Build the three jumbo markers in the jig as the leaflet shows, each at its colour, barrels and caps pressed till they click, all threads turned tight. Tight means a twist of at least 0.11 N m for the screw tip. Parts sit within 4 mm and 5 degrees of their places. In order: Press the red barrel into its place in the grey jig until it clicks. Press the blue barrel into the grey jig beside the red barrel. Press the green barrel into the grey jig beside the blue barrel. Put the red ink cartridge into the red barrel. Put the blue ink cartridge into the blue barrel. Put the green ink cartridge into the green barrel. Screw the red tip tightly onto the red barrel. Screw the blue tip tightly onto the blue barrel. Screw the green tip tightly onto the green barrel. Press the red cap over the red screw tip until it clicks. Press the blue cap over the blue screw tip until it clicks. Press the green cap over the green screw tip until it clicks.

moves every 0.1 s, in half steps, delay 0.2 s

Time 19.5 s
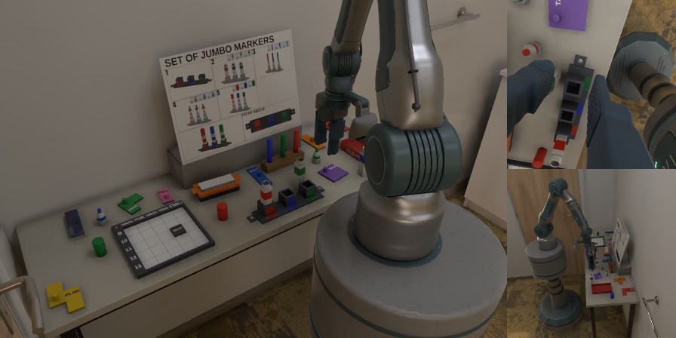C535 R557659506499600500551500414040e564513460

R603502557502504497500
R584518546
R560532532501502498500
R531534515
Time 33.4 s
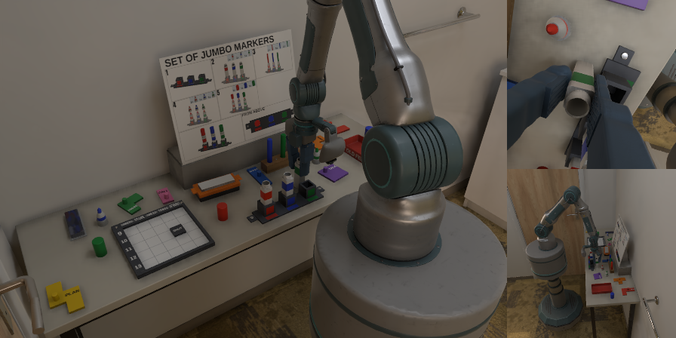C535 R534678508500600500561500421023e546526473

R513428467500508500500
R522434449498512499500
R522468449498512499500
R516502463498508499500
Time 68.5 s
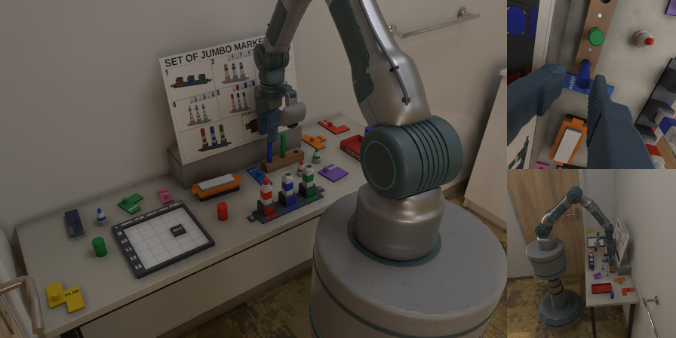C535 R512666531500600500554500416029e537530474

R499498497
R499498497500500500481
hold
hold
hold
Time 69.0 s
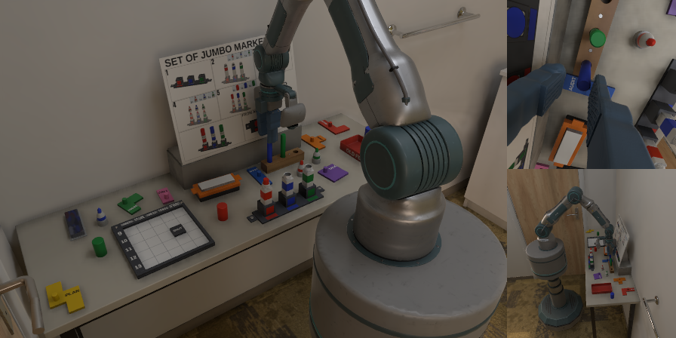C535 R512667532501600500554500416029e537531474

hold
hold
R500498496500500500519
hold
hold
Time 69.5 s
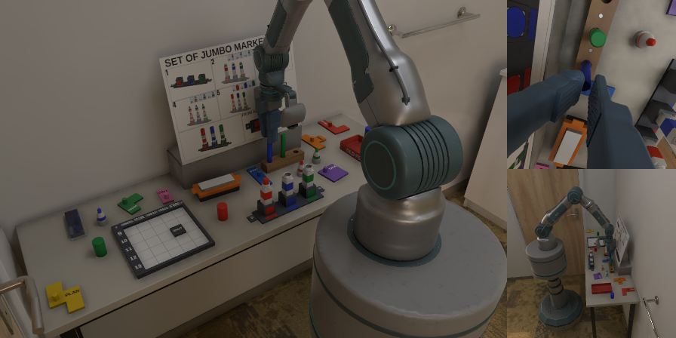C535 R512667532501600500554500416010e537531474

hold
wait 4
R499488497
R500478496
R503466492
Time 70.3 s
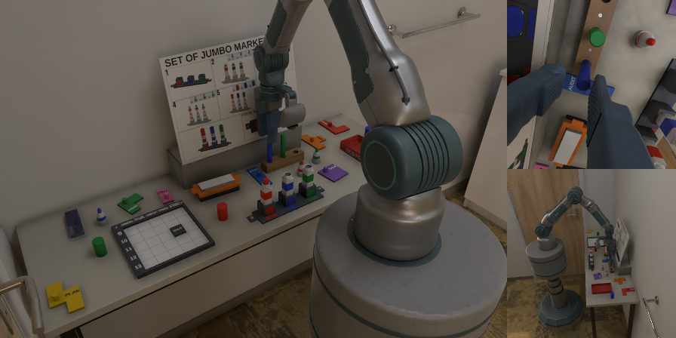C535 R512667531501600500554500416029e537531474

R505462492
R503468495
R500480496
R499490497
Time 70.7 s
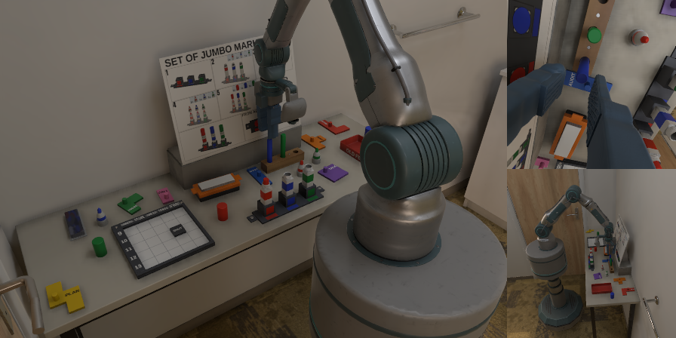C535 R512661531500600500555500416029e539527471

hold
hold
hold
R499506497502500501500
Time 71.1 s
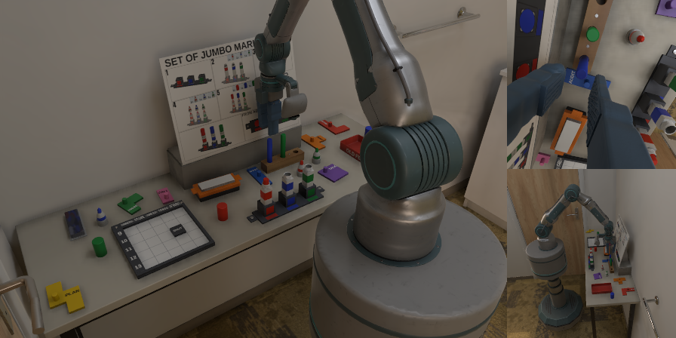C535 R512659531501600500555500416029e539526470

R499516497
R498526499
R498530503
R498526503
R498516499
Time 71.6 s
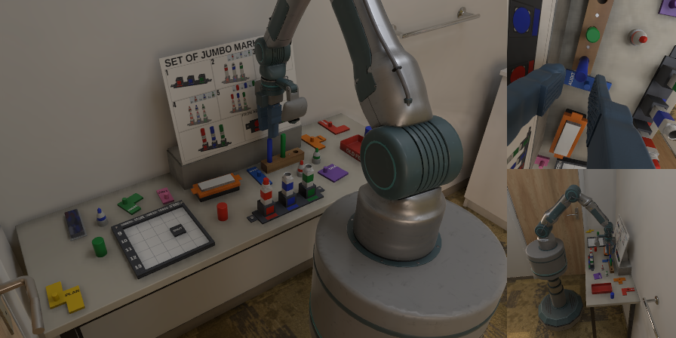C535 R512663531500600500555500416029e538529473

hold
R499498497
hold
R501498498500500500481
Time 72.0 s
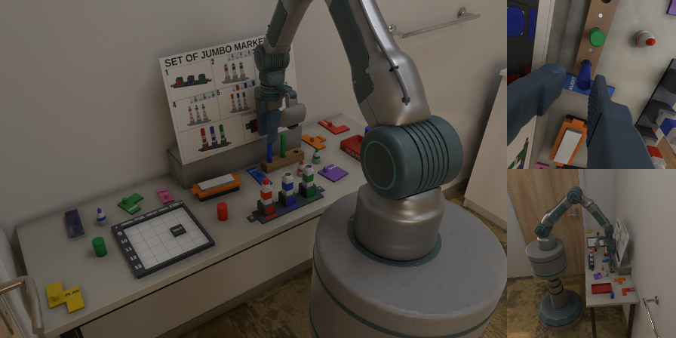C535 R512666531500600500554500416029e537530474

hold
R499498497
hold
hold
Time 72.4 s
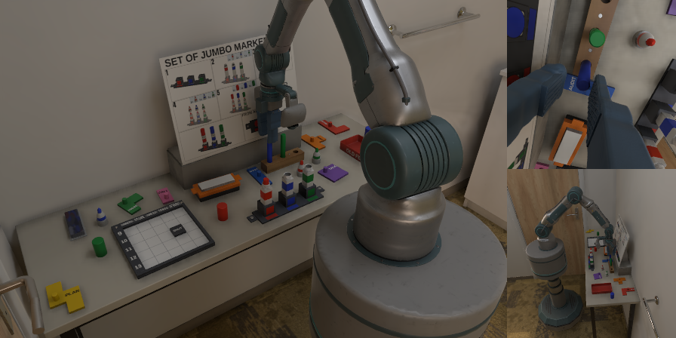C535 R512667531500600500555500416012e537530474

hold
hold
hold
R499498497502500501519
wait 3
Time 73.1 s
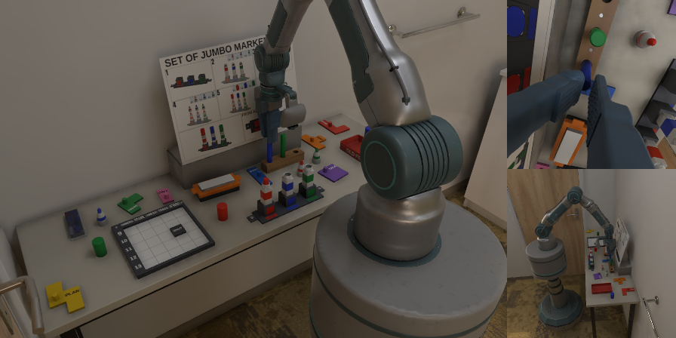C535 R512667531500600501555501416012e537530474

hold
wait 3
R502488497
R503478495
R504466493498500499500
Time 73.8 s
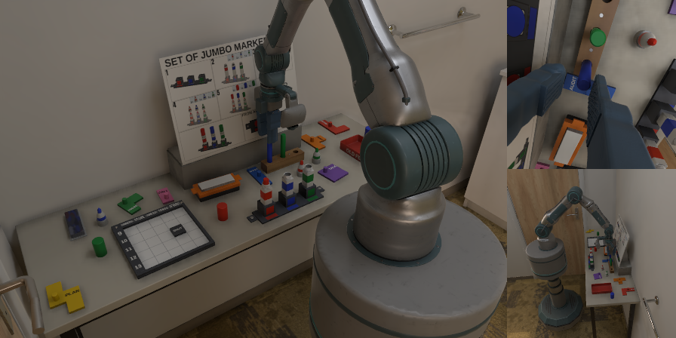C535 R512667531500600501555501416029e538530474

R503462492
R502468494
R502480494
R500490496
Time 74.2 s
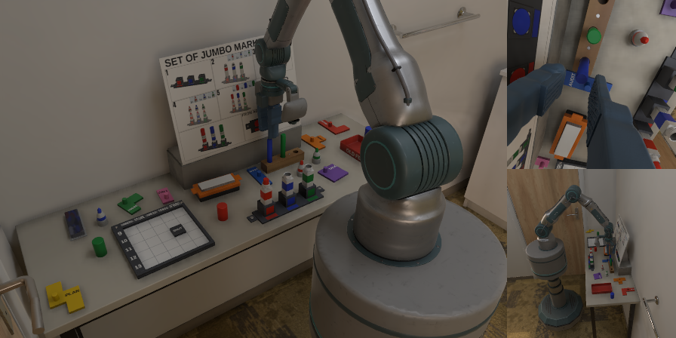C535 R512661531500600500555500416029e539527471

hold
hold
hold
R499506497
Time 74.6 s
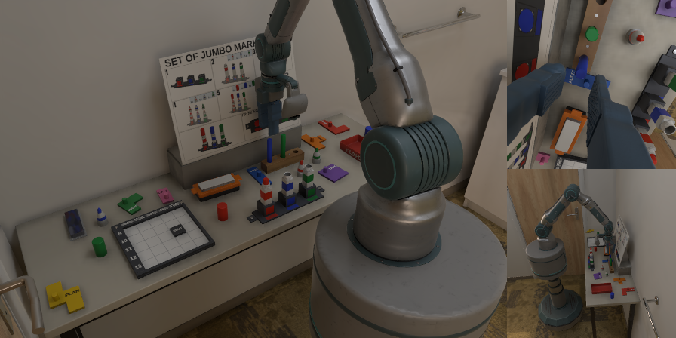C535 R512659530500600500555500416029e539526470

R498516499
R497528501
R498532503
R499524502
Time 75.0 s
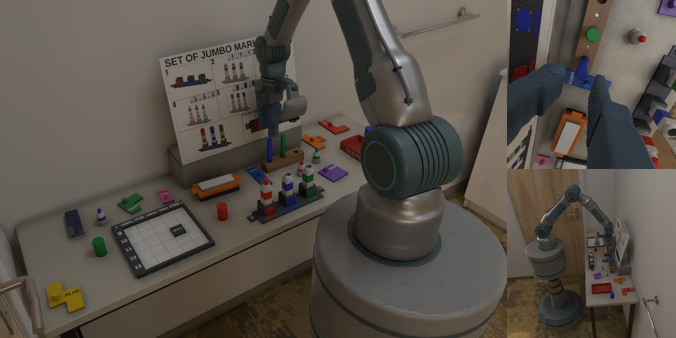C535 R512662531500600500555500416029e538528472

R500514500
R498504499
hold
hold
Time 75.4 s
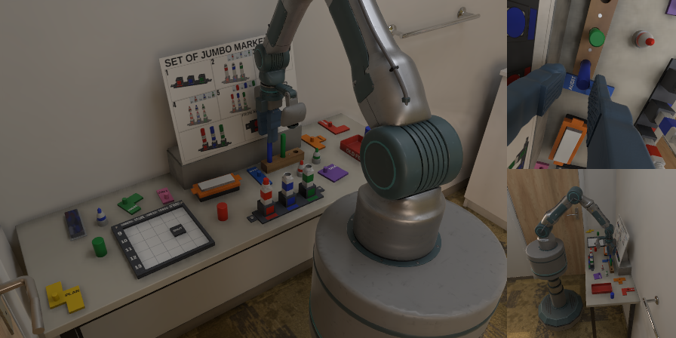C535 R512666531500600500555500416029e537531474

R499496497501500498481
R500498496
hold
hold
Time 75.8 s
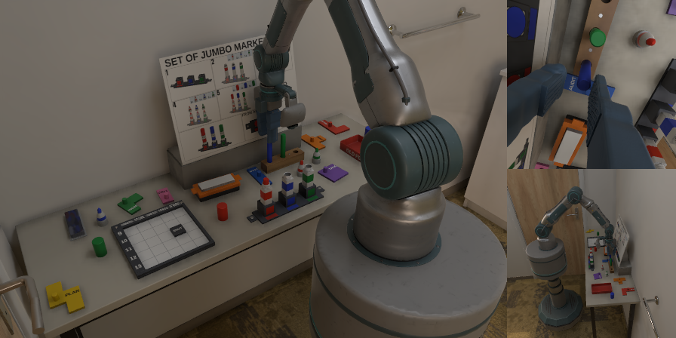C535 R511666531501600500554500416012e537531474

hold
hold
R501496498500500500519
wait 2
R499498497
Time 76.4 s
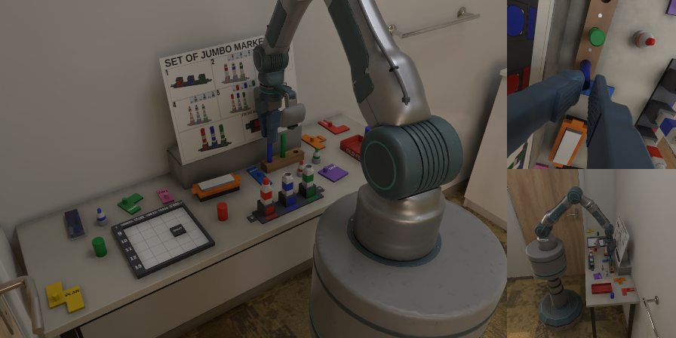C535 R512667531501600500554500416012e537531474

hold
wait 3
R500488496
R500480496
R503466495501500503500
